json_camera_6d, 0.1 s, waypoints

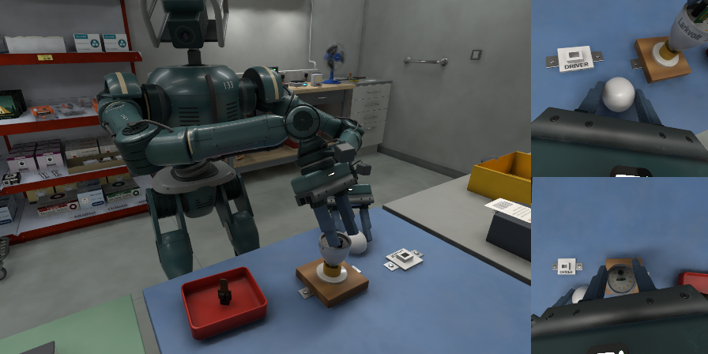R 137 101 551, 34 94 -3, -75 26 -61, 44. L 201 137 706, 8 92 -38, -99 4 -9, 54. Base. Camera 431, 0 -92 -39
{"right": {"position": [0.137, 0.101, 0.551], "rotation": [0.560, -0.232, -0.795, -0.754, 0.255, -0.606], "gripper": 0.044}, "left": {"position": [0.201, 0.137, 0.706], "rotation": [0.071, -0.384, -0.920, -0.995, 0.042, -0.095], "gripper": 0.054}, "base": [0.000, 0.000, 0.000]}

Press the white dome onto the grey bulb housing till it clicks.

{"right": {"position": [0.137, 0.087, 0.546], "rotation": [0.560, -0.233, -0.795, -0.753, 0.256, -0.606], "gripper": 0.070}, "left": {"position": [0.201, 0.135, 0.705], "rotation": [0.071, -0.384, -0.921, -0.995, 0.042, -0.095], "gripper": 0.045}, "base": [0.000, 0.000, 0.000]}
